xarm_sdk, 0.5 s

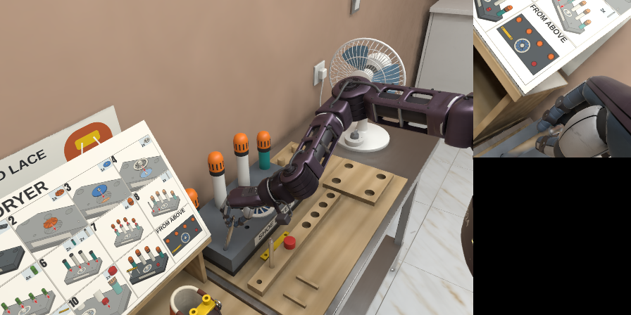R 571 -59 177, 33 2 -94, 94 7 33, 3, tips 13 31 104, 20 46 105, 5 48 105, -8 35 47, -18 35 43. Base. Camera 322 514 794, 30 -77 -57, -95 -31 -8
arm.set_servo_cartesian([570.6, -59.4, 177.4, 160.5, 0.0, 94.0])
arm.set_gripper_position(36)
arm.move_thumb(12.7, 31.1, 104.0)
arm.move_index(20.1, 46.0, 105.5)
arm.move_middle(5.3, 48.2, 105.3)
arm.move_ring(-8.4, 35.2, 47.1)
arm.move_little(-18.2, 34.9, 42.9)
base.move(0.0, 0.0, 0.0)

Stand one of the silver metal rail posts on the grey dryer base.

arm.set_servo_cartesian([570.4, -59.8, 172.8, 160.5, 0.0, 94.1])
arm.set_gripper_position(0)
arm.move_thumb(14.7, 42.1, 101.0)
arm.move_index(18.5, 40.2, 103.3)
arm.move_middle(4.7, 41.7, 102.4)
arm.move_ring(-8.5, 35.8, 47.0)
arm.move_little(-17.9, 34.9, 42.8)
base.move(-0.1, -0.1, 0.0)
